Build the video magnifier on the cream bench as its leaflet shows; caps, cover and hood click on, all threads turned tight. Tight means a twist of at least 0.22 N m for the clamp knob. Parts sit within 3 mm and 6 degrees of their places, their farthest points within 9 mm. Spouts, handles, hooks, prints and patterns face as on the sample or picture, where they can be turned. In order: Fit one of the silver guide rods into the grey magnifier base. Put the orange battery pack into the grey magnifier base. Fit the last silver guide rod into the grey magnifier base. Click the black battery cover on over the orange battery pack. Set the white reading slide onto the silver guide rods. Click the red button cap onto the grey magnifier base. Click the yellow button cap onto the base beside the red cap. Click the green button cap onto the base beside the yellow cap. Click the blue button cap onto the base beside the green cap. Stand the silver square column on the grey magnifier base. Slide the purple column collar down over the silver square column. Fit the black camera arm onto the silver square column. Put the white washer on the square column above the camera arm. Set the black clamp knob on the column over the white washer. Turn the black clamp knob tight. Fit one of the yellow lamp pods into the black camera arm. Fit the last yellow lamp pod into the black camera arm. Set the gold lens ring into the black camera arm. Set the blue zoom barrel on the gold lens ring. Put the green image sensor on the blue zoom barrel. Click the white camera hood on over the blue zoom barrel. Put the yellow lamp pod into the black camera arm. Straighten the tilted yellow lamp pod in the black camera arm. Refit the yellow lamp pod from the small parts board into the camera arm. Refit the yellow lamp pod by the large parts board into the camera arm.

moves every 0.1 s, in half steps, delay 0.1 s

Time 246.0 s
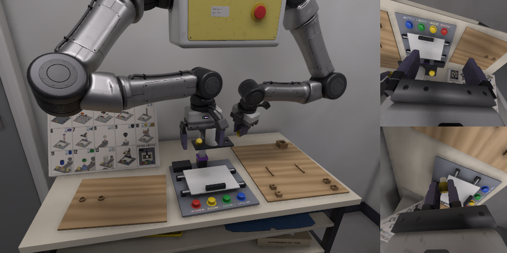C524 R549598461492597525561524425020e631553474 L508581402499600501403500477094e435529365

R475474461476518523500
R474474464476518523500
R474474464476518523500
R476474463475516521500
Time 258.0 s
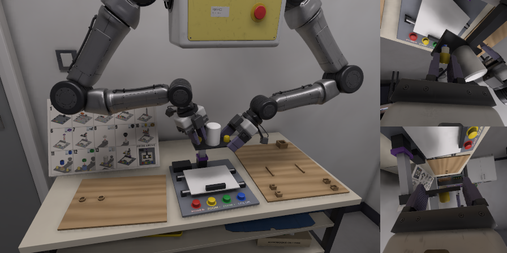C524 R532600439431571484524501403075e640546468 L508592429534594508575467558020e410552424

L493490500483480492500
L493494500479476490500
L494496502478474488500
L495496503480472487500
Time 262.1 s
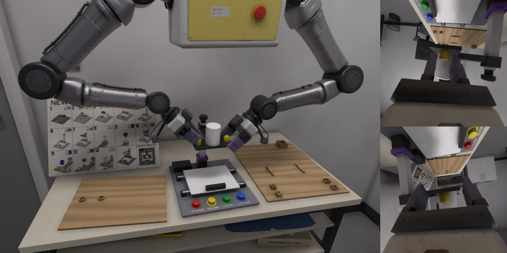C524 R532600439431571484524501403075e640546468 L505591433571570500501499600031e395537416

L475478480498480504500
L486488471497474507500
L491494468495468508500
L494496466495464508500
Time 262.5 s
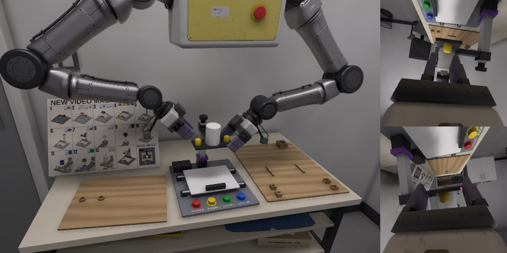C524 R532600439431571484524501403075e640546468 L499586429568572508488500599031e392528407

L494498466497464507500e521470429
L494498466498466508500e521470434
L493498467497466509500
L493498464495464508500
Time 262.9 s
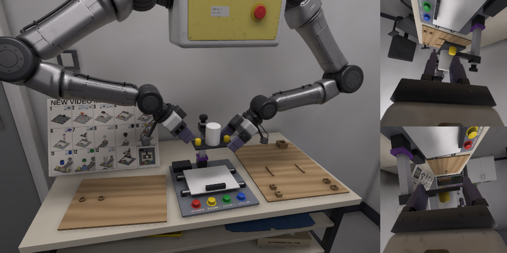C524 R532600439431571484524501403075e640546468 L498585421560576523462501593031e396522391

L493496464497466507500
L494496468498470508500e525472450
L494498473497474507500e519484471
L497498481498480504500e510494486
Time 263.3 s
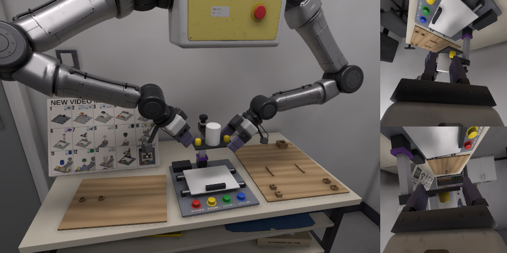C524 R532600439431571484524501403075e640546468 L496584414548581535440501580031e402514378

L498500487499486503500e504500495
L498500494
hold
hold
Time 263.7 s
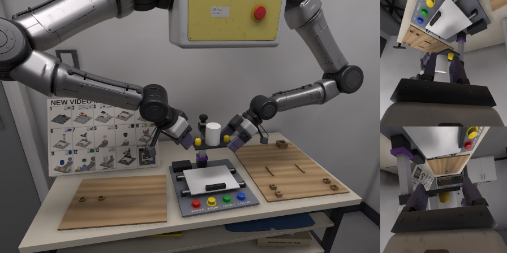C524 R532600439431571484524501403075e640546468 L496584410542582539432500573031e403514376

hold
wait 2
R500500500500498500500 L500500500500498500540
R500500500500498500481 L500500500500498500540
L500500500500500500540
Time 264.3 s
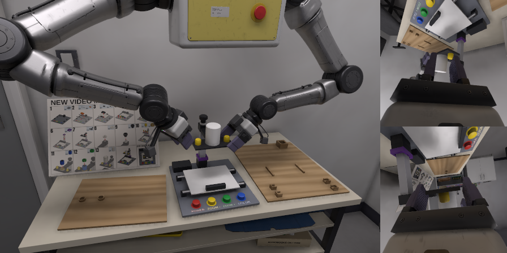C524 R532600439431571484524501403075e640546468 L496584410542582540431500573031e403514376

L500500500500500500540
L500500500500500500540
L500500500500500500540
L500500500500500500540
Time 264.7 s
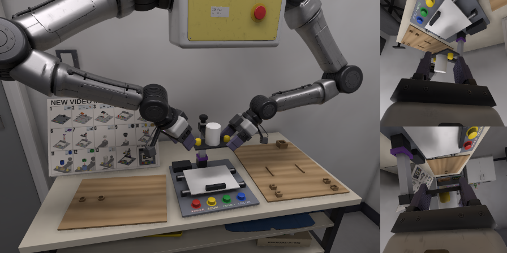C524 R532600439431571484524501403063e640546468 L496584411542582540431500573055e403514376

L500500500500500500535
R501500502499498498490
R502498503
R505498504499496498500
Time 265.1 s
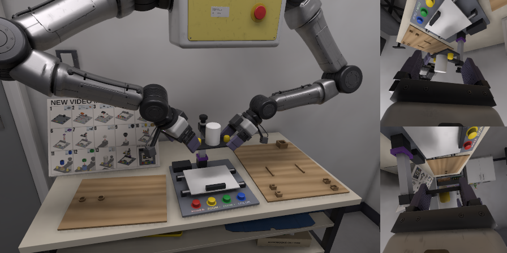C524 R532600440431571483525501403063e640546469 L496584411542582540431500573091e403514376

R506498506499494498500
R506498506499494498500
R506500506500494500500
hold
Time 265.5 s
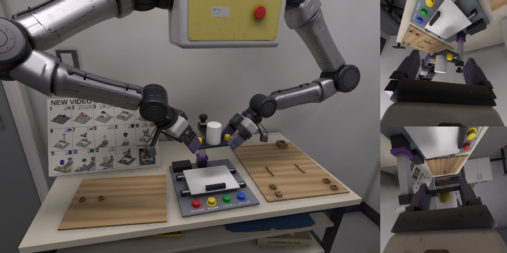C524 R533599441432571480528500404063e640546472 L496584411542582540431500573094e403514376

hold
R500500500500502500500
R498500497500504500500
R495500496500508500500
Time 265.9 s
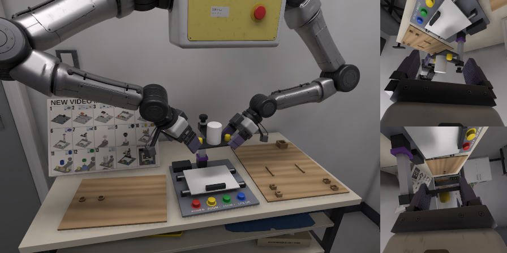C524 R533599441432571480528500404063e640546473 L496584411542582540431500573094e403514376

R493498497499510498500
R495498496499510498500 L500500500
R496500498500508500500
R499500498500506500500
